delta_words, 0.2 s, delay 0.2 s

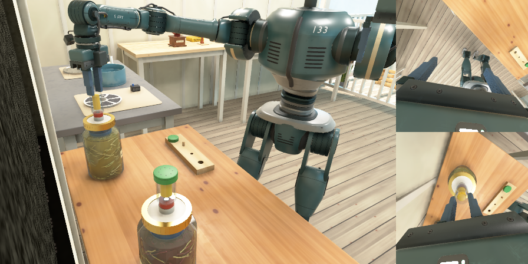R -297 279 812, 0 100 -1, 34 1 94, 28. L 415 131 615, 0 100 0, -85 0 53, 110. Base. Camera 568, 1 45 89, 100 -2 0

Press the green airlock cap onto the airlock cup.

R right 30 up 44 away 27 tipaway 0 open 37 L right 0 B500500500
